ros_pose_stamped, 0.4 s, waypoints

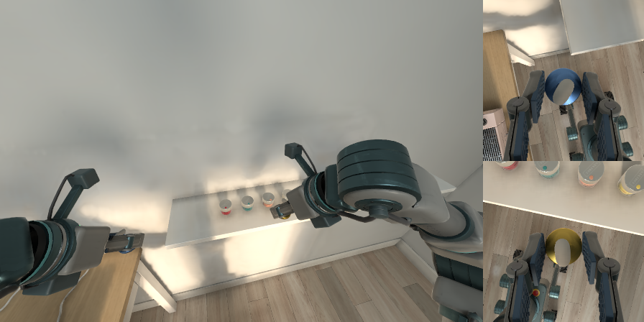R 470 -169 1136, 49 13 -86, 24 -97 -1, 36. L 464 170 1138, 51 -13 -85, -24 -97 1, 36. Base. Head -12 36. Camera 259 -20 1449, 79 -17 -59, -21 -98 0
right_pose: {position: {x: 0.4696, y: -0.1685, z: 1.1364}, orientation: {x: -0.958, y: -0.117, z: -0.259, w: 0.036}}
right_gripper: {position: 0.0364}
left_pose: {position: {x: 0.4640, y: 0.1697, z: 1.1378}, orientation: {x: 0.955, y: -0.114, z: 0.270, w: 0.036}}
left_gripper: {position: 0.0364}
base: {forward: 0.0000, left: 0.0000, turn_left: 0.000}
head: {pan: -0.210, tilt: 0.628}

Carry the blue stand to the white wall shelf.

right_pose: {position: {x: 0.4682, y: -0.1671, z: 1.1371}, orientation: {x: -0.958, y: -0.117, z: -0.259, w: 0.035}}
right_gripper: {position: 0.0001}
left_pose: {position: {x: 0.4621, y: 0.1710, z: 1.1386}, orientation: {x: 0.955, y: -0.114, z: 0.272, w: 0.038}}
left_gripper: {position: 0.0003}
base: {forward: 0.0009, left: 0.0008, turn_left: -0.006}
